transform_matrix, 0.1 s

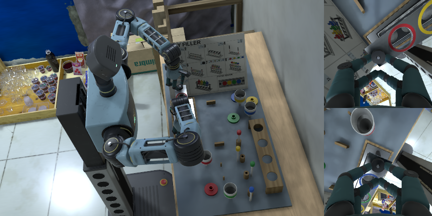R 319 -24 155, -1 0 -100, -92 -40 1, 21, tips 18 -18 130, 19 18 131, -19 6 126, -19 -4 125. L 312 282 153, -1 0 -100, -60 -80 0, 21, tips 19 19 130, 19 -18 130, -19 -5 124, -19 5 124. Base. Camera 334 -988 1601, -6 62 -79, 99 -8 -14
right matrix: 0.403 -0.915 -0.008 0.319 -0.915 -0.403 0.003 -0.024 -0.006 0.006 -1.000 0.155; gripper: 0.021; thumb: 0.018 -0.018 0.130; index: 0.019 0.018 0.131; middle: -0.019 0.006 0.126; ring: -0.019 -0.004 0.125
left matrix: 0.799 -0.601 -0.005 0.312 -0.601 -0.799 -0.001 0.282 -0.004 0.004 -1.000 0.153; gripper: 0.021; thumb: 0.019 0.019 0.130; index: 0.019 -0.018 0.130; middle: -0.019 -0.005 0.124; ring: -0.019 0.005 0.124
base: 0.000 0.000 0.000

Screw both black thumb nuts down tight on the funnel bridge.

right matrix: 0.250 -0.968 0.000 0.322 -0.968 -0.250 0.002 -0.023 -0.002 0.000 -1.000 0.156; gripper: 0.006; thumb: 0.018 0.012 0.114; index: 0.019 -0.026 0.099; middle: -0.019 -0.022 0.104; ring: -0.019 0.024 0.104
left matrix: 0.695 -0.719 -0.007 0.315 -0.719 -0.695 -0.001 0.284 -0.004 0.006 -1.000 0.154; gripper: 0.006; thumb: 0.019 -0.009 0.115; index: 0.019 0.022 0.103; middle: -0.019 0.019 0.108; ring: -0.019 -0.018 0.108
